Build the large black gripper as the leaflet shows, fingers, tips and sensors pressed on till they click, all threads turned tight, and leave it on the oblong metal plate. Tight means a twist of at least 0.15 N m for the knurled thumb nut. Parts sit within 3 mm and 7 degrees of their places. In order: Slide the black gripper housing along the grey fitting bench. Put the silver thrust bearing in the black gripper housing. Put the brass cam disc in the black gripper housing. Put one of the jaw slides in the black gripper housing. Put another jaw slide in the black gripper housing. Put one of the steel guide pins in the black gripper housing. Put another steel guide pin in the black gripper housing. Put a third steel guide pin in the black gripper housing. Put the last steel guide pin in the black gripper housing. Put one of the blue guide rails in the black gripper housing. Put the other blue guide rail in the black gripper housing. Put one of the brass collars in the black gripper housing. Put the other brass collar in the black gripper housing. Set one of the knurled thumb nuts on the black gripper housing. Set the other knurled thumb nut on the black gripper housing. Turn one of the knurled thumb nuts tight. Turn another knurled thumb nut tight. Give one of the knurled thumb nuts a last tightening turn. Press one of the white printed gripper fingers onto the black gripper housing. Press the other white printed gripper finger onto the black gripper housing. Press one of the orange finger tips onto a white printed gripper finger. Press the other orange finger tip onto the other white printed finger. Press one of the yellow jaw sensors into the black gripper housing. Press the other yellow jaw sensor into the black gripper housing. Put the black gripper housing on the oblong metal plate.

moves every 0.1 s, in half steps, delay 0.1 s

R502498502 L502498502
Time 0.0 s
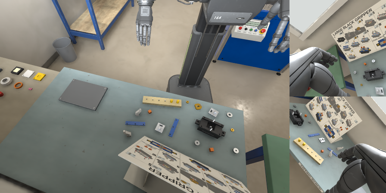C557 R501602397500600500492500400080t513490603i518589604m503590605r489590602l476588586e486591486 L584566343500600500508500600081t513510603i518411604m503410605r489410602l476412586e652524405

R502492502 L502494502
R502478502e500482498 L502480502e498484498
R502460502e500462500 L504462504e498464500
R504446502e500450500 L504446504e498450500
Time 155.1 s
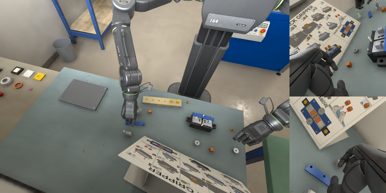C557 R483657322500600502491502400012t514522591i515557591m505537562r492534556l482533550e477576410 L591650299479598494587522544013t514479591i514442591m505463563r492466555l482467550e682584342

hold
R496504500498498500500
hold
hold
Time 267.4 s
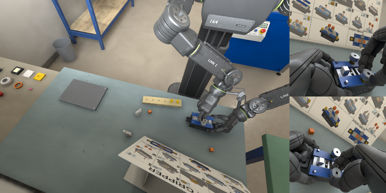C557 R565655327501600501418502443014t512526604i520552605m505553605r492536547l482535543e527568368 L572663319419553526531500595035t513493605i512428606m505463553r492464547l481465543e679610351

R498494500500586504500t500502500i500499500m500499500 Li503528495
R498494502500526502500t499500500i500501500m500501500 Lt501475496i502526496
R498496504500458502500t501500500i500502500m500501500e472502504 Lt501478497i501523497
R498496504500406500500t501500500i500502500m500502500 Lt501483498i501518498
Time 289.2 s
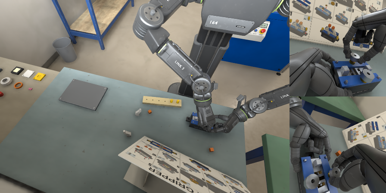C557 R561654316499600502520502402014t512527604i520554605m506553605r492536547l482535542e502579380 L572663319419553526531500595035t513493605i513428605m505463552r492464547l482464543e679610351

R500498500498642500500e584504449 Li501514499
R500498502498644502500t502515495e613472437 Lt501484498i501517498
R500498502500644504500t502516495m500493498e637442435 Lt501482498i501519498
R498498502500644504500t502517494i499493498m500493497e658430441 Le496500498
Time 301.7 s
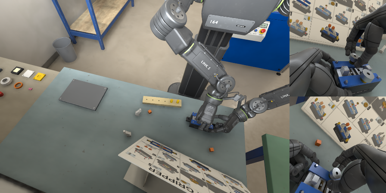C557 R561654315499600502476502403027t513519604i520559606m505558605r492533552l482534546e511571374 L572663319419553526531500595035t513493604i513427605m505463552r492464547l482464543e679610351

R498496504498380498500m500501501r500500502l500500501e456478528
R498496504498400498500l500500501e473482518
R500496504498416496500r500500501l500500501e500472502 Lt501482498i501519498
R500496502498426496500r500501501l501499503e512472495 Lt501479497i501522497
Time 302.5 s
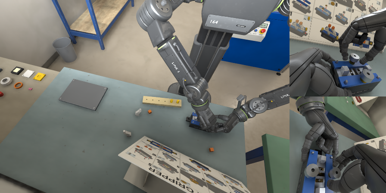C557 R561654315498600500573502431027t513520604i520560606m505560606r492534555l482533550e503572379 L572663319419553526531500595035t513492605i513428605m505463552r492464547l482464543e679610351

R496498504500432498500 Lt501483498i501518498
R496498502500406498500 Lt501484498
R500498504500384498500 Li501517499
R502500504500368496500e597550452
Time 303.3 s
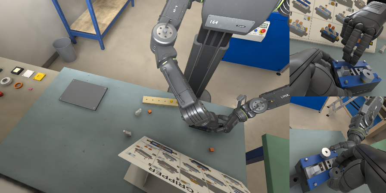C557 R561654315501600500595499533019t513523605i520555606m505554606r492534555l482533550e519590373 L572663319419553526531500595035t513493604i513427605m505463552r492464547l482464543e679610351

Rt500503499i500499499 Lt501482498i501519498
Rt499503499
Ri500499500m500499500 Lt501484499i501517499
Rt500505499i499498500m500498499 Lt500485499i501516499
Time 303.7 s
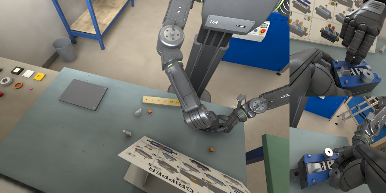C557 R561654315501600500592499540017t513524605i520554605m505554605r492534555l482533550e521590372 L572663319419553526531500595035t513493604i513428605m505463552r492464547l482464543e679610351

R500498504500504502500t501511497i499495499m500495498r500500498l500500499 Lt500486499i501515499
R500498504500542502500t501517495i499492498m500492497l500500498e455492518 Lt501484498i501517498
R500498502498586502500t501515495r500500497 Lt501482498i501519498
R498498504498622500500t501514496m499494498l501500498e390470549
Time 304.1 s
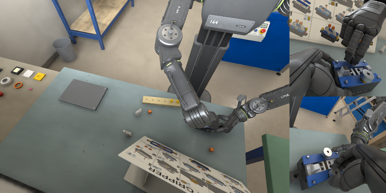C557 R561654315498600500598502521014t513526604i520553605m506553605r492534553l482533548e515589374 L572663318419553526531500595035t513493604i512428605m505463552r492464547l482464543e679610351

R498498504498634500500t501511497i499495498m499495498r500500498l501500498 Lt501484498i502517499
R498496504498622496500t501508498m500496499r500500498
R500496504498598494500t501506499i499496499r500500498l500500498e467430513 Lt501486499i502515499
R502498504498580494500r500500498l500500498e503408492 Le496500498
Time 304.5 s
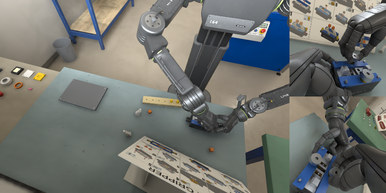C557 R561654315498600500588502452015t513525605i521553605m506553605r492534551l483533546e502580380 L572663319419553526531500595035t513492604i513427605m505463552r492464547l482464543e679610351

R502498502498572498500t500506499m500497499
R500498502498564498500t500505498i499498499m500498499r499501499l500501499e567382465
R498498506502552498500t501505499i499500500m500499500r499501500l500501500
R501498508502544498500t501504499m499500500r500501501l500500501
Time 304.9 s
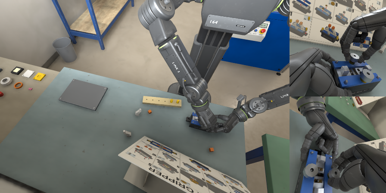C557 R561654315499600500564501423016t513524605i520553605m506552605r492534549l482534545e509562376 L572663319419553526531500595035t513492604i513427605m505463552r492464547l482464543e679610351

R500498506500544498500t501506499i500499500r500500502l500500502
R498498502498544500500i500497499m500497499 Lt500485499i500517499
R498498502498544500500t502505499
R498498502500548500500t502504499e492534503
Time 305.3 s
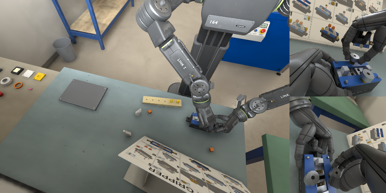C557 R561654316499600501543501410016t512525605i520553605m505554606r492534551l482534547e505568378 L572663319419553526531500595035t512493604i512427605m505463552r492464547l482464543e679610351

R500498502500576500500i499498499m500497499 Lt501484498
R500498502498606500500e525542484 Lt501481498i502520498
R500498502498630500500
R500496502498640500500t501507498i499495499m499495498l500500499e573538460
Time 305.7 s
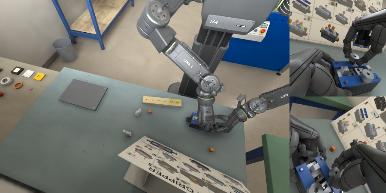C557 R561654315500600501490501401016t513524605i520554605m506553606r492534551l482534547e507575376 L572663319419553526531500595035t512493604i512428605m505463552r492464547l482464543e679610351

R500498502498642502500t501510497m499494498r500501498l500500498e599514452
R500498504500642502500t502512497i499495499e624478446
R500498504500642504500m500496498r500500498l500501498e649452450 Le498500498
R500496504500636504500t501508498i500497499m500497499r500500499e657448459
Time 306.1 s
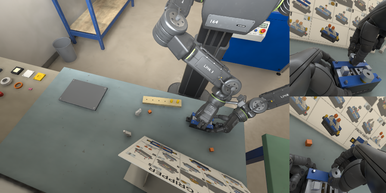C557 R561655316502600501420502440015t514525604i520553605m505552605r492535549l482534545e525573368 L572663319419553526531500595035t513493605i513428605m505463552r492464547l482464543e679610351

R500494502498594504500t500502500i500499500m500499500r500500501l500500501
R500494502498540502500t499499500i500501500m500501500
R498496502500470500500t500498500m500501500e478498504
R498498502500414500500t500498500i500502500m500501500e433492513
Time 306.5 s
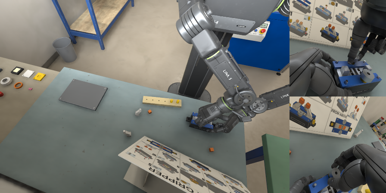C557 R561654315500600501405501469018t513523605i520554605m505553605r492535550l482534545e537569366 L572663319419553526531500595035t513493605i513428605m505463552r492464547l482464543e679610351

R498498502500382500500t500498500i500502500m500502500e407490521
R500498504500368500500t500496500i500504500m500504500e392500531
R502498504500364500500t500496500e373528544
R500498504500362498500t500498500i500503500m500504500r500499501l500499501
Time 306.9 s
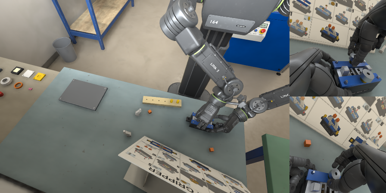C557 R561654315500600502448501414025t513519605i520557605m505557605r492535550l482534546e520569370 L572663319419553526531500595035t513493605i513428605m505463552r492464547l482464543e679610351

R498498504498362498500r500500502l501499502
R498496504498364498500t500501500r500500502l501499502
R498496504498382498500r500500503l501499502e452484530
R498496504498402498500r500500502e475486516
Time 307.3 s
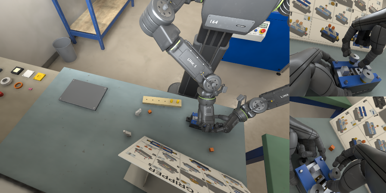C557 R561654316499600501523502403028t513519605i520559605m505559605r492535553l482533548e506568377 L572663319419553526531500595035t513493605i513428605m505463552r492464547l482464543e679610351

R498498504500416498500r500500502l500500502e500474502
R498496502500424498500r500500501e512474495
R500496498498434498500
R502494494496440496500r500499501
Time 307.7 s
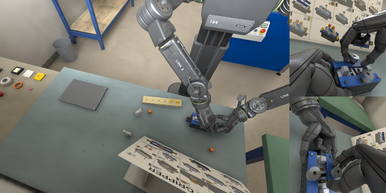C557 R561654316498600501564502423027t513519605i520559605m505559605r492535555l482533550e506565377 L572663319419553526531500595035t513493605i513428605m505463552r492464547l482464543e679610350

R502496498498444498500e462594525
R498498502500442498500
R496498504500432498500
R496498504500406498500
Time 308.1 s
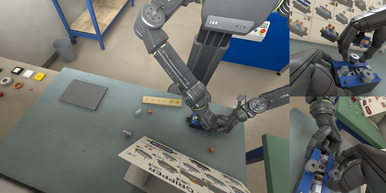C557 R561654315498600501586502449027t513519605i520559605m505559605r492534555l482533550e501580381 L572663319419553526531500595035t513493605i513428605m505463552r492464547l482464543e679610350

R498498504500382498500
R502500504500368496500e598546450
R504498504500378496500t499506500i500495500m501495500
R504496504500408496500
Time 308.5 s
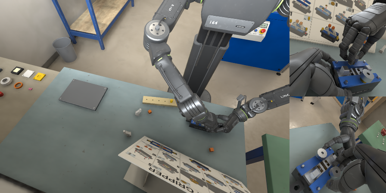C557 R561654315499600500599501516025t513520605i520558605m505558605r492534555l482533550e513589375 L572663319419553526531500595035t512493605i513428605m505463552r492464547l482464543e679610350

R502496506500444500500t500506500i500495500m500495500
R500498504500472502500t501509498i499496499m500496499
R498498504t502517494i499492498m499493497r500500498l500500498
Rt502519493i499492497m500492496l501500498
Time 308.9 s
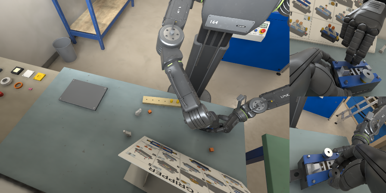C557 R561654315501600500592499540015t513525605i520553605m505553605r492534555l482533549e521590372 L572663319419553526531500595035t513493605i513428605m505463552r492464547l482464543e679610351

Rt501515495i499493498m500494497r500500497
Rt501513496i499494498l501500498
R500498504498506500500r500500498 Lt501482498i502519498
R500498504498542500500m500495498r500500498l500500498
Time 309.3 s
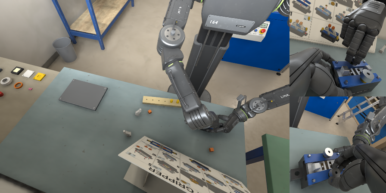C557 R561654315500600500592500540015t513526604i520553605m505553604r492534552l483533547e521590372 L572663319419553526531500595035t513493605i513428605m505463552r492464547l482464543e679610351

R498498502498586502500t500512496i499495498r500500498l500500498e411484539
R498498502500620500500m499496499r500500498 Li501518498
R498498504498634498500i499495499r500500498l500501498e403450548 Lt501483498
R500496504498622496500t501514496i499493498m499494498r500500498
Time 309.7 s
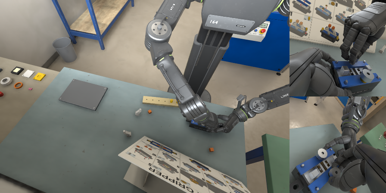C557 R561654315497600500598503482014t512526604i520554605m505554605r492534550l482533545e506586379 L572663319419553526531500595035t513492604i513427605m505463552r492464547l482464543e679610351

R502496504498600496500t501515495i498491498m500493497r500501498e471422508
R502498502498580496500l500501499e505406490 Le500502498
R502498502498572496500t502514496i498494498m500494498 Lt501485498i502516499
R500496500498562498500t502513496i499495498m500496498r499501499e569382464 Li501516499
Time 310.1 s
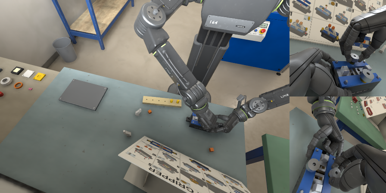C557 R561654315498600500575501434014t512525604i520552605m505552604r492534548l482534543e504570378 L572663319419553526531500595035t513493604i513428605m505463552r492464547l482464543e679610350

R500498504502550498500t502513496m500497499e545428480 Lt501486499
R500498506502542498500t501512496i499496499 Li501515499
R498498504500542500500t501513496r500501499 Lt500487499
R498496502498542500500t503513496i499495499m500495498
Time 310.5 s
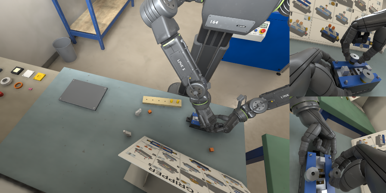C557 R561654316500600501554501416015t511526604i520553605m505554605r491535547l482535543e507564377 L572663318419553526531500595035t513493604i513428605m505463552r492464547l482464543e679610351

R498496500498542500500t504513496i499493498m500493497
R498498500498542500500
R498498500498564500500
R498498502498598500500t502513496m500494498e517548489
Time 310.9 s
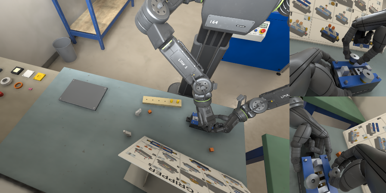C557 R561654316500600501530501405014t513526604i520553605m505553604r492536547l482535543e504571378 L572663318419553526531500595035t512493604i513428605m505463552r492464547l482464543e679610351

R500496500498624500500
R500496500498638500500e567540463
R500498502498642502500e593514453
R500498502500642502500t501513496i499495498m500497498e622484444
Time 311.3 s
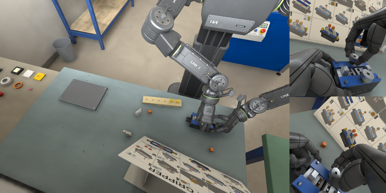C557 R561654315501600501456502410015t512525604i520552605m505552605r492536547l482535543e513577373 L572663318419553526531500595035t512493604i513427605m505463552r492464547l482464543e679610351

R500498504500642504500t501512497m500497499e644456446 Le500500500
R498496504500642504500t501511497i499496499e657444457
R498494502498608504500t501505499i499498500m500498500e628460472
R500492500498558502500t500499500i500500501m500499500
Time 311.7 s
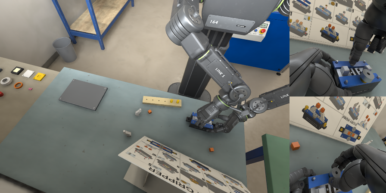C557 R561654315501600501405501468015t512525604i520553605m506553605r492536547l482535543e536570366 L572663318419553526531500595035t513493604i513427605m505463552r492464547l482464543e679610351

R498496502500488502500t500499500i500501500m500501500e500496500
R498496502500428500500t501498500i500501500e441498511
R498498502500388500500t501498500i500502500m500502500
R500498502500370498500t500497500i500504500m500504500e394494528
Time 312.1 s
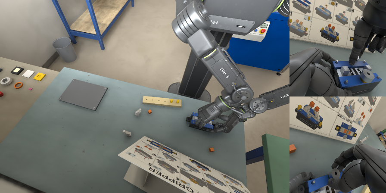C557 R561654315500600501416501446020t513522605i520554605m506554605r492536547l482535543e531568367 L572663319419553526531500595035t513493604i513428605m505463552r492464547l482464543e679610351

R502498504500364498500t500497500e377522540
R502498506500362498500e372536550
R498498504498362500500t500499500i500502500m500501500r500500502l500500502
R498498504498362498500m500501500r500499503l500499503e423488542
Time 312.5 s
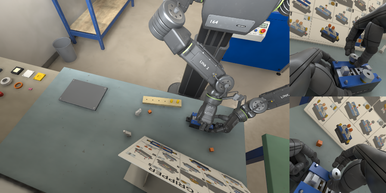C557 R561654315499600502480502402026t513519605i520558605m506558605r492536547l482535543e512571374 L572663319419553526531500595035t513493604i513428605m505463552r492464547l482464543e679610351

R498496504498376498500m500501500r500498506l501498503e450480530
R500496504498396498500i500501500m500501500r500500504l500499504e470480520
R500496504498412496500r500500502e491482507
R498498502500422496500r500500502l500500503e508474497
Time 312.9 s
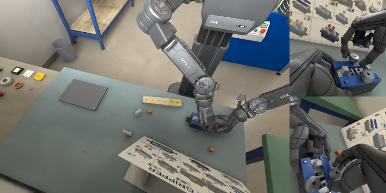C557 R561654316498600502543502410027t512519605i520559605m506559605r492535552l482533548e505567378 L572663319419553526531500595035t512493604i513428605m505463552r492464547l482464543e679610351

R500496498498430498500
R502494496496438498500r500500502e481538512
R502494498496442498500
R498496502498442498500r500500501e464604527
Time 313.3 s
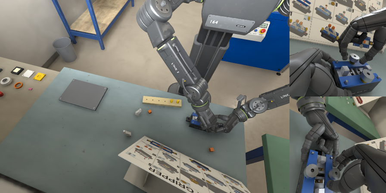C557 R561654315498600500574502433028t512519605i520559605m506559605r492534554l482533550e504571378 L572663319419553526531500595035t513493604i513428605m505463552r492464547l482464543e679610351

R496498504500434498500
R496500504500410498500r500499501
R498500504500386498500
R502498504500370496500e589552455
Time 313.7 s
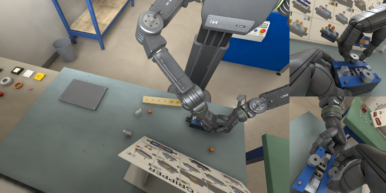C557 R561654315498600500597502475028t512519605i520559605m506559605r492534555l482533550e504586380 L572663319419553526531500595035t512493604i513428605m505463552r492464547l482464543e679610351

R502498504500374496500t500505500i500496500m500497500
R504496504500402496500t500506500i500495500m500496500
R504496504500436498500i500495500m500496500
R502496504500466502500t500502500i500499500m500499500
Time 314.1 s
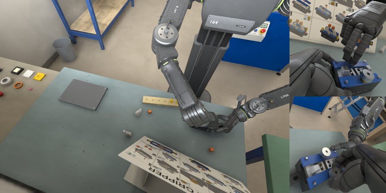C557 R561654315501600500594499534019t513523605i520555605m506555605r492534556l482533550e519590373 L572663319419553526531500595035t513493604i513428605m505463552r492464547l482464543e679610351

Rt501512496i499495498m499495498r500500499
Rt502524491i498489496m499490496r500500497l500500498 Lt502486499
R500498504t503528487i498487495m499488494l501500498
Rt503527488m500489495
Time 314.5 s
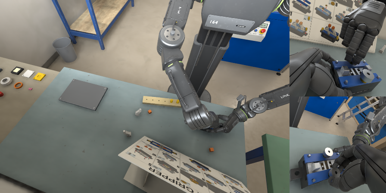C557 R561654315500600500591500540013t513527604i520553604m505553604r492533553l482533548e522590372 L572663319419553526531500595035t513493604i513428605m505463552r492464547l482464543e679610351

Ri498487496r500500498l501501498
R500496504500502500500t502524490m500490496r500500498
R500498504500534500500t502523491i498488497m500491497r500500498l500500498e465492513
R500498502498578500500t501520492i499491497m500492497r500500498l500500498
R498498502498616500500t501517494i499492497m500494498r500500498
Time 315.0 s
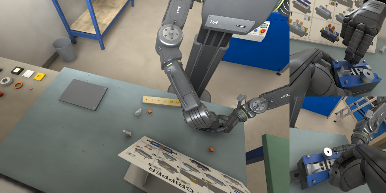C557 R561654315499600500597501524014t513526604i520553605m506553604r492533551l482533545e516589374 L572663318419553526531500595035t513493604i513428605m505463552r492464547l482464543e679610351

R498498504498634500500t501512496i499494498m499496499r500500498l500500498e398458550
R498498504498624498500t501509497i499496499m499497499r500501498l500501498
R500498504498602496500t500508498i499495499e463422515
R502498502498584496500t500510497i499494498 Lt500487499i501514499
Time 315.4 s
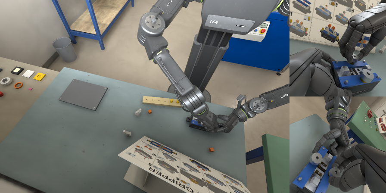C557 R561654315498600500589502454015t513526604i520554605m505553604r492534548l482534543e502580380 L572663319419553526531500595035t513493604i513428605m505463552r492464547l482464543e679610351

R502498502498574496500t501515496i499492498m500495498r499501499e534386475
R500498502498566498500t502516495m500495498e562382467
R498498504500554498500t502518494m500494498
R498498506502546498500t502517494m500495498r500501499
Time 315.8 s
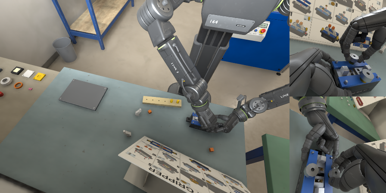C557 R561654315499600500564501423014t512525604i521552605m505552604r491535547l482535543e509562376 L572663319419553526531500595035t513493604i512427605m505463552r492464547l482464543e679610351

R500498504502542498500t502515495i498494498 Lt501488499i501513499
R498498502500542500500t503513496m500495498
R498498502498542500500t504512496i498494498r500501500 Li501512500
R498498502498544500500t503511497 Lt500489500i501511500
